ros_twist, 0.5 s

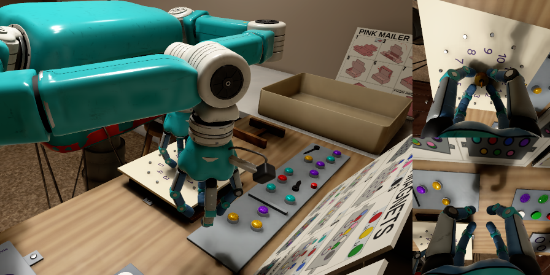R 516 -193 97, -1 1 -100, -72 -69 0, 31, tips 0 -22 123, 22 0 123, 0 22 123, -22 0 123. L 360 -56 56, 0 1 -100, 60 80 1, 31, tips 0 22 123, 22 0 123, 0 -22 123, -22 0 123. Base. Camera 735 -515 419, -51 73 -46, 80 60 6

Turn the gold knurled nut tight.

right_twist: {linear: {x: 0.000, y: 0.000, z: 0.000}, angular: {x: 0.00, y: 0.00, z: 0.00}}
right_gripper: {position: 0.031}
right_thumb: {thumb_x: 0.000, thumb_y: 0.000, thumb_z: 0.000}
right_index: {index_x: 0.000, index_y: 0.000, index_z: 0.000}
right_middle: {middle_x: 0.000, middle_y: 0.000, middle_z: 0.000}
right_ring: {ring_x: 0.000, ring_y: 0.000, ring_z: 0.000}
left_twist: {linear: {x: 0.001, y: -0.001, z: -0.003}, angular: {x: 0.00, y: -0.01, z: 0.51}}
left_gripper: {position: 0.031}
left_thumb: {thumb_x: 0.000, thumb_y: 0.000, thumb_z: 0.000}
left_index: {index_x: 0.000, index_y: 0.000, index_z: 0.000}
left_middle: {middle_x: 0.000, middle_y: 0.000, middle_z: 0.000}
left_ring: {ring_x: 0.000, ring_y: 0.000, ring_z: 0.000}
cmd_vel: {linear: {x: 0.000, y: 0.000}, angular: {z: 0.000}}
